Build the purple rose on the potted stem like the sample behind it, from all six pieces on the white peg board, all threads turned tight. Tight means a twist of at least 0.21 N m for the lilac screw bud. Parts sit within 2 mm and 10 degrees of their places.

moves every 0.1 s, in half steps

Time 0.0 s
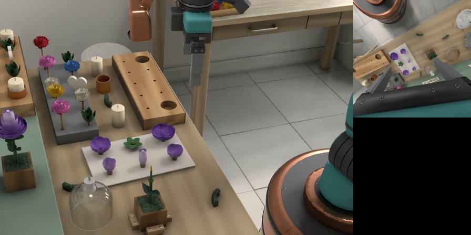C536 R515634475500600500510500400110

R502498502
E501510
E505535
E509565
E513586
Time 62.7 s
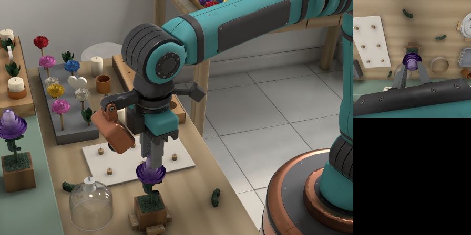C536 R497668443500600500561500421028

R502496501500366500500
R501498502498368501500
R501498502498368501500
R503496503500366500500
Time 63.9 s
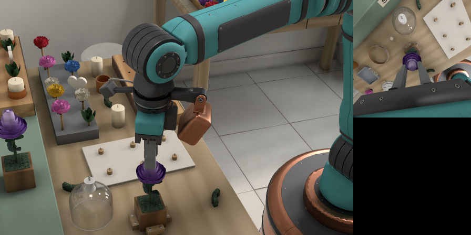C536 R497668443500600500498500600028

R502496502500414500500
R502498502500458500500
hold
R501498503502498501472
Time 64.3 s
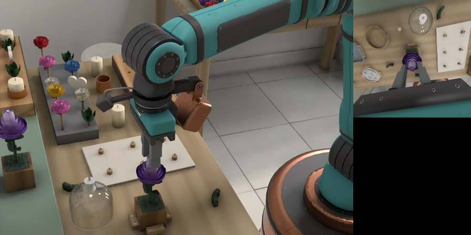C536 R497668443500600500460501592028

hold
hold
R504496502
R504496502498508499500
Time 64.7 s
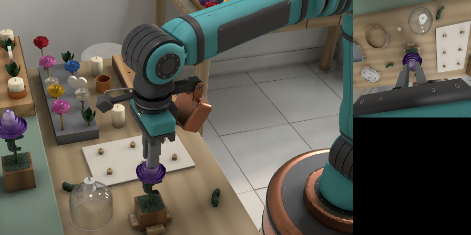C536 R497668443500600500460500592017

R504496502498548499500
R501496503500592500500
R501496503500624500500
R502496502500632500500
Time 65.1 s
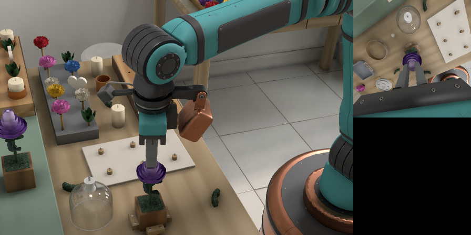C536 R497668443500600501504499600017

R502496502498634500500
R502496501498634500500
R501496502498634501500
R501496502498634501500
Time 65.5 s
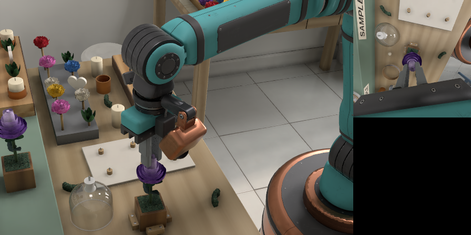C536 R497668443500600500577499564017

R502496501499634502500
R501496503499634502500
R501496502499632502500
R502496502500632502500
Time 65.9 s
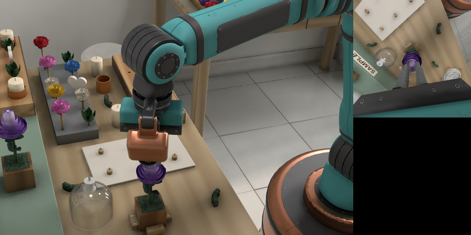C536 R497668443501600500599499485017

R502496502500634502500
R501496502501634502500
R501496502500634500500
R500496503500634500500
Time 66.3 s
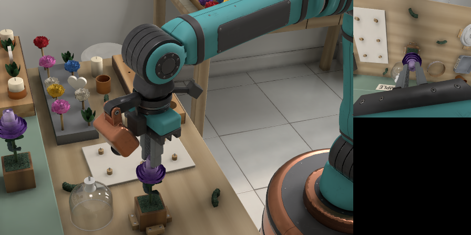C536 R497669443500600500556499417017

R501496503502634501500
R501496503502634501500
R502496502502634500500
R502496502500634500500
